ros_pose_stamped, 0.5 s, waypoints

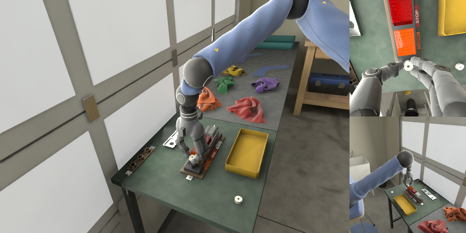R 732 -30 894, -1 -1 -100, -100 7 1, 14, tips 0 -20 177, 15 16 178, -15 17 178. Base. Camera 373 521 1465, 52 -68 -51, -82 -57 -9
pose: {position: {x: 0.7324, y: -0.0296, z: 0.8936}, orientation: {x: 0.682, y: -0.732, z: 0.001, w: 0.005}}
gripper: {position: 0.0144}
thumb: {thumb_x: 0.0000, thumb_y: -0.0203, thumb_z: 0.1767}
index: {index_x: 0.0152, index_y: 0.0161, index_z: 0.1778}
middle: {middle_x: -0.0152, middle_y: 0.0170, middle_z: 0.1781}
base: {forward: 0.0000, left: 0.0000, turn_left: 0.000}

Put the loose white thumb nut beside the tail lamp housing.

pose: {position: {x: 0.7331, y: -0.0289, z: 0.9183}, orientation: {x: 0.678, y: -0.735, z: 0.000, w: 0.005}}
gripper: {position: 0.0000}
thumb: {thumb_x: 0.0000, thumb_y: -0.0090, thumb_z: 0.1719}
index: {index_x: 0.0152, index_y: 0.0092, index_z: 0.1747}
middle: {middle_x: -0.0152, middle_y: 0.0091, middle_z: 0.1750}
base: {forward: -0.0001, left: 0.0000, turn_left: 0.000}
